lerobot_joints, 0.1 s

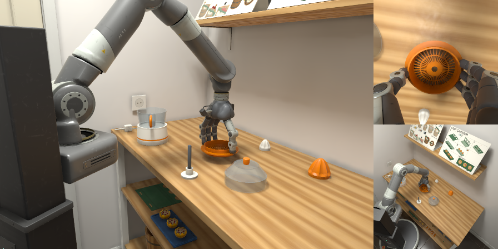R joints 23 33 -4 101 -10 53 -107, 558 -242 64, 1 0 -100, 43 90 1, 121, tips 0 -76 175, 30 62 178, 0 68 178, -30 62 178. Torso joints 761. Camera -436 -673 434, 83 49 -26, 51 -86 1
{"j1.pos": 22.8, "j2.pos": 33.2, "j3.pos": -4.1, "j4.pos": 101.5, "j5.pos": -10.3, "j6.pos": 52.7, "j7.pos": -107.5, "grip.pos": 80, "thumb_x.pos": 0.0, "thumb_y.pos": -76.2, "thumb_z.pos": 175.5, "index_x.pos": 30.3, "index_y.pos": 62.0, "index_z.pos": 178.2, "middle_x.pos": 0.0, "middle_y.pos": 68.3, "middle_z.pos": 177.8, "ring_x.pos": -30.3, "ring_y.pos": 62.1, "ring_z.pos": 178.1, "t1.pos": 760.5}

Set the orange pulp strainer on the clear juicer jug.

{"j1.pos": 19.5, "j2.pos": 29.1, "j3.pos": -3.4, "j4.pos": 102.1, "j5.pos": -13.2, "j6.pos": 57.0, "j7.pos": -107.4, "grip.pos": 70, "thumb_x.pos": 0.0, "thumb_y.pos": -61.3, "thumb_z.pos": 177.2, "index_x.pos": 30.3, "index_y.pos": 53.8, "index_z.pos": 178.7, "middle_x.pos": 0.0, "middle_y.pos": 55.9, "middle_z.pos": 178.7, "ring_x.pos": -30.3, "ring_y.pos": 56.8, "ring_z.pos": 178.4, "t1.pos": 760.6}
